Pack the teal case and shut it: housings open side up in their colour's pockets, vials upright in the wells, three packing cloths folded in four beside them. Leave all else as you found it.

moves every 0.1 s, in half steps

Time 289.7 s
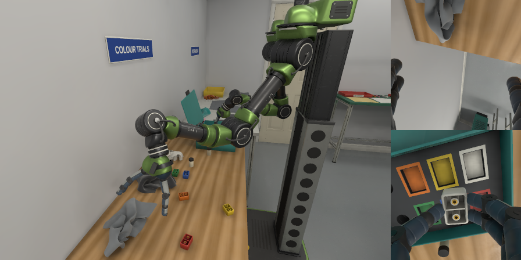C523 R546632561500600500594499465025t500478645i512520646m488520646e643602571 L458611371460588474590533473126t500575645i512426647m488426647e538580429

hold
hold
hold
R510504512500498500500
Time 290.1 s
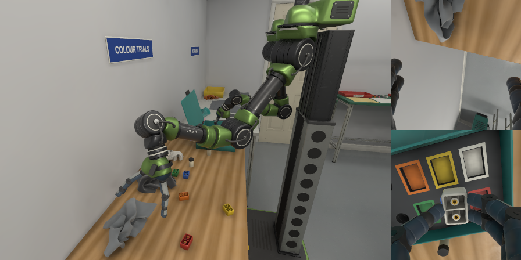C523 R546632561501600500594500465025t500478645i512520646m488520646e643602570 L458612370460588474590533473126t500575645i512426647m488426647e538581429

R519508513500494500500
R531512517500490500500
R539518523501488502500
R545520528499486503500
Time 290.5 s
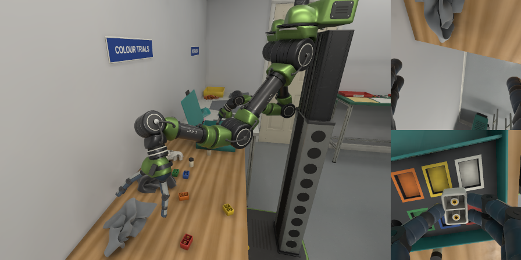C523 R551635564500600500595500470025t500478645i512520646m488520646e649600570 L458612371460588474590533473126t500575645i512426647m488426647e538581429

R545524530501486502500
R543528528500488500500
R535536524500490500500
R526544517
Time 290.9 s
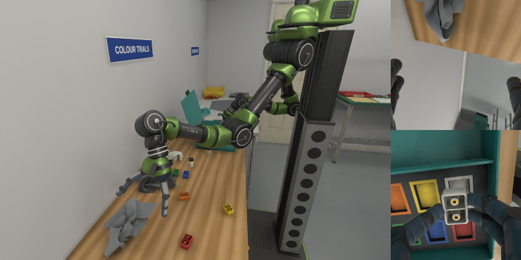C523 R557639568500600500597500476025t500478645i512520646m488520646e659596567 L458611371460588474590533473126t500575645i512426647m488426647e538581429

R515550508
R508544504
R505536503
R503522503
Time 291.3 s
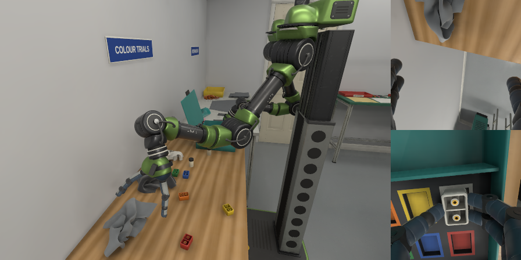C523 R558646569500600500597500478025t500479645i512520646m488520646e662595566 L458612371460588474590533473126t500575645i512426647m488426647e538580429

hold
hold
hold
Rt500513496i500491498m500491498
hold
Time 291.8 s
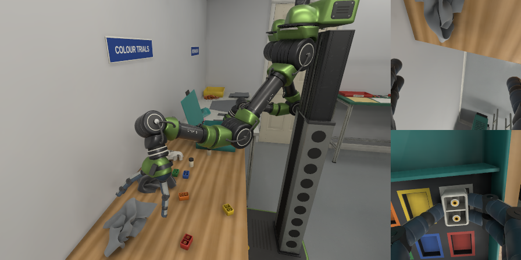C523 R558646569499600500597500478024t500479645i512521645m488520646e662595566 L458612371460588474590533473126t500575645i512426647m488426647e538580429

hold
R504506501
R504502501
R504498501
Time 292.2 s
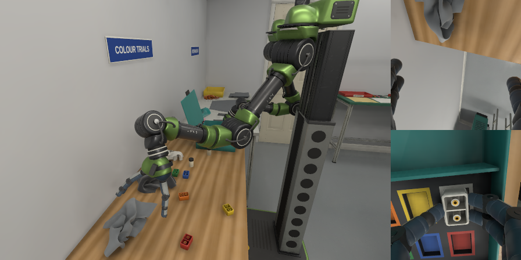C523 R558646569500600500597500478025t500479645i512521646m488521646e662595566 L458612371460588474590533473126t500575645i512426647m488426647e538581429

R504494501
R504494499
R505496496
hold
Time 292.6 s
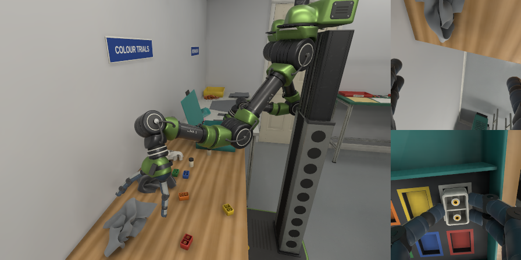C523 R558646569500600500597500478025t500479645i512521646m488521646e662595567 L458611371460588474590533473126t500575645i512426647m488426647e538581429

hold
R502502499
R503508501
R503512501
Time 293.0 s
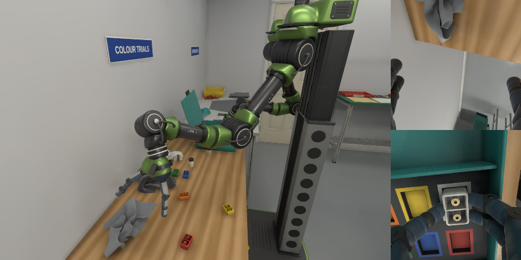C523 R558646568500600500597500478025t500479645i512521646m488521646e662595567 L458612371460588474590533473126t500575645i512426647m488426647e538580429

R503514501
R503512501
hold
hold
hold
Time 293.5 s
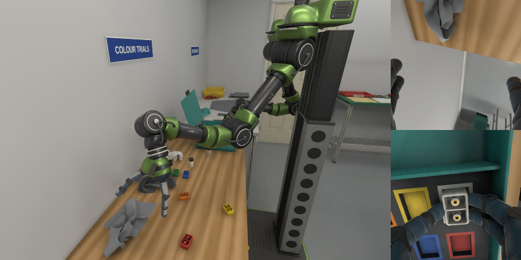C523 R558647568501600500598499478025t500479645i512521646m488521646e661595567 L458612371460588474590533473126t500575645i512426647m488426647e538581429

hold
R504506501
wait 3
Rt500506498i500495498m500495498
Rt500501500i500499500m500499500
Rt500498500i500502500m500502500
Rt500497500i500503500m500503500
hold
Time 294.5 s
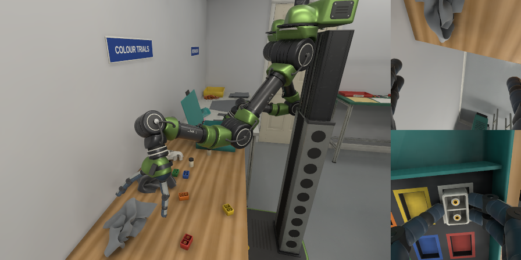C523 R558648568501600500598499478027t500478645i512522647m488522647e661595567 L458612371460588474590533473126t500575645i512426647m488426647e538581429

Ri500503500m500503500
hold
Rt500498500i500503500m500503500
Ri500504500m500504500
hold
Ri500504500m500504500
hold
Ri500504500
Rm500504500
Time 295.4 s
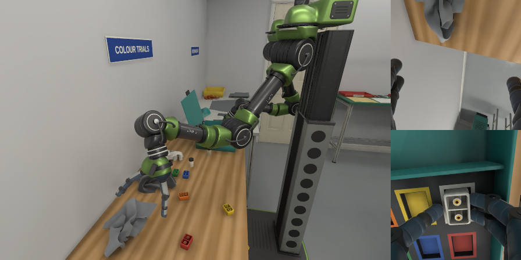C523 R558648568501600500598499478031t500475645i512524646m488524646e661595567 L458612371460588474590533473126t500575645i512426647m488426647e538581429

R507500502
R507484502
R506462498t500500501i500503501m500503501
R496436487m500502501
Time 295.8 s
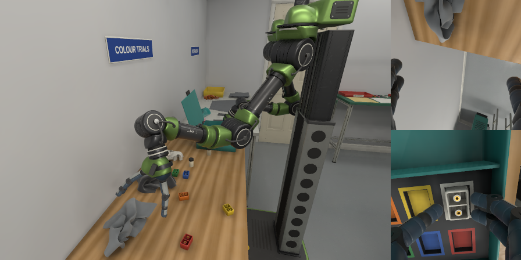C523 R558644568500600500597500478035t500475645i512527646m488527646e662595567 L458612371460588474590533473126t500575645i512426647m488426647e538581429

R482422470501498502500i500500501m500500501
R463436443i500498500m500498500
R447462420t500499500
R438484404
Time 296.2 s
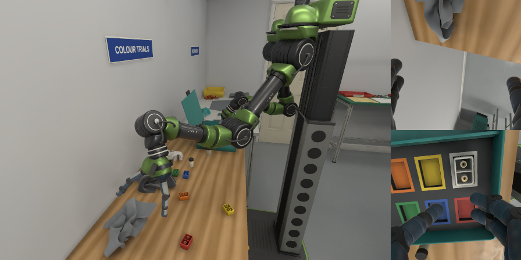C523 R552635558500600500598500479034t500475646i512526647m488526647e653599573 L458611371460588474590533473126t500575645i512426647m488426647e538580429

R434492399m500499500
R436494399
R438494398
R439494400
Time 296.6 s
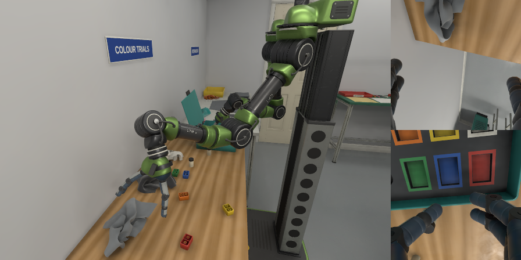C523 R540634541500600501598500478034t500474646i512525647m488525647e634604573 L458612371460588474590533473126t500575645i512426647m488426647e538581429

R437494400
R435494401
R433496402
R430498405
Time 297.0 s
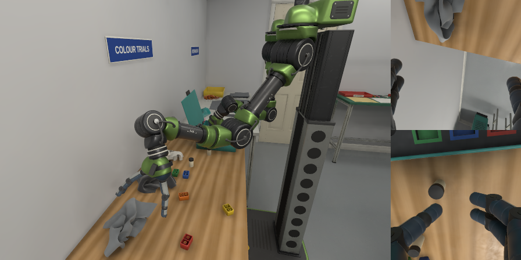C523 R528633523500600501598500478034t500474646i512525647m488525647e617605564 L458612371460588474590533473126t500575645i512426647m488426647e538581429

R428502405
R425504409
R421506412
R420508414
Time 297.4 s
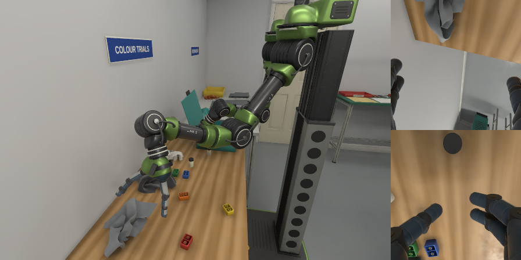C523 R515634508500600501598500478034t500474646i512525647m488525647e602603553 L458612371460588474590533473126t500575645i512426647m488426647e538581429

R420508414
R422508414
R420508412
R421508412
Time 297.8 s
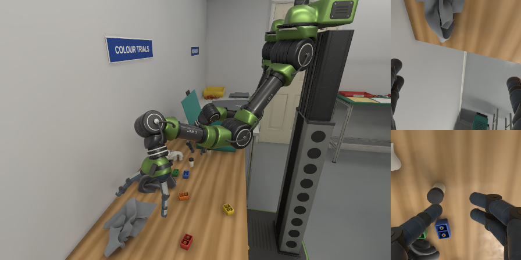C523 R502636494500600501598500478034t500474646i512525647m488525647e587596542 L458612371460588474590533473126t500575645i512426647m488426647e538581429

R423508415
R435506428
R449504445
R471502469
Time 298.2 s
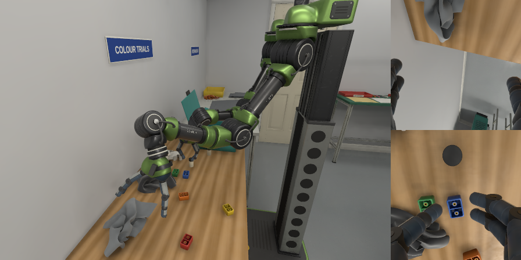C523 R489638480500600501598500478034t500474646i512525647m488525647e575586531 L458612371460588474590533473126t500575645i512426647m488426647e538581429

hold
hold
hold
R503498501
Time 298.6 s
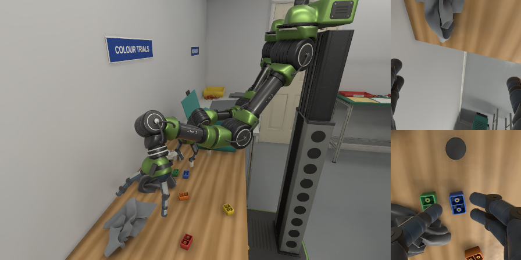C523 R488638479500600500598500479034t500474646i512525647m488525647e574585529 L458611371460588474590533473126t500575645i512426647m488426647e538581429

hold
R501502497t500497500i500503500m500503500
R502510493500498500500
R501520485500494500500
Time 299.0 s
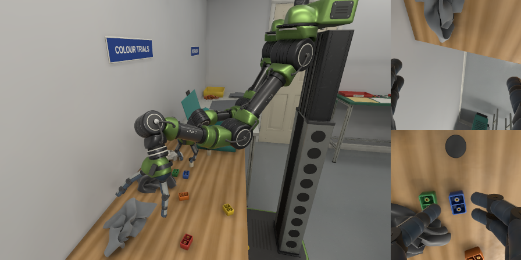C523 R488639479500600500598500479039t500472646i512528647m488527647e573584529 L458612371460588474590533473126t500575645i512426647m488426647e538581429

R498530475498490501500i500501500
R497538470498490501500
R497544470498490501500
R498548475500492500500
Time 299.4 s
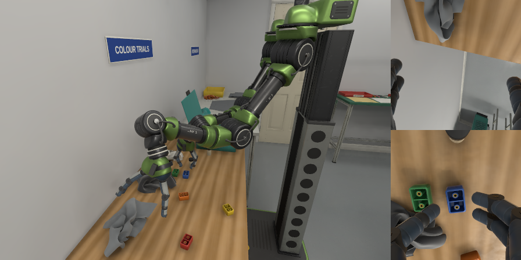C523 R487646473500600500599500485040t500471646i512528647m488528647e572582526 L458612371460588474590533473126t500575645i512426647m488426647e538581429

R500550485501494502500
R502548493
R502540499
R503526501
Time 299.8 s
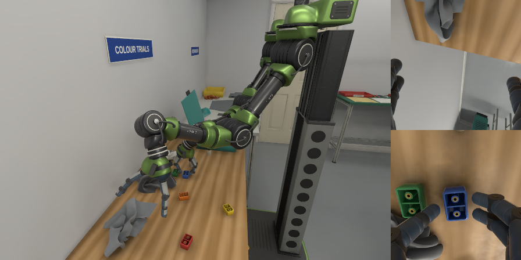C523 R487654472500600500599500487040t500471646i512528647m488528647e570579524 L458612371460588474590533473126t500575645i512426647m488426647e538581429

R503514501498500501500
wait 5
R503496501
hold
hold
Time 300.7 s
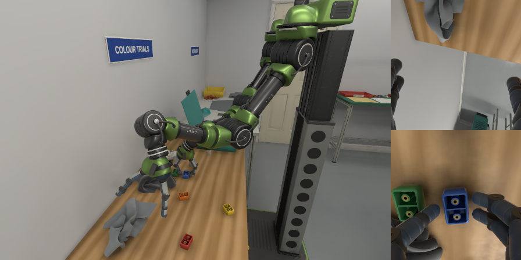C523 R487655472500600500599500487040t500471646i512528647m488528647e569579524 L458612371460588474590533473126t500575645i512426647m488426647e538581429

Rt500505500i500495500m500495500
hold
Rt500505500i500495500m500495500
Rt500505500i500495500m500494500
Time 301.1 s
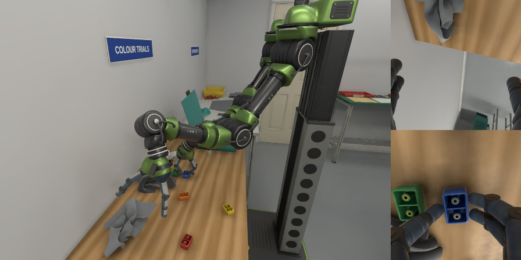C523 R487655472500600500599500487030t500476646i512523647m488524647e569578524 L458612371460588474590533473126t500575645i512426647m488426647e538581429

Rt500505500i500495500m500495500
Rt500505500i500495500m500494500
Rt500503499i500498499m500497499
Rt500508497i500494498m500494498
Rt500513495i500491496m500491496
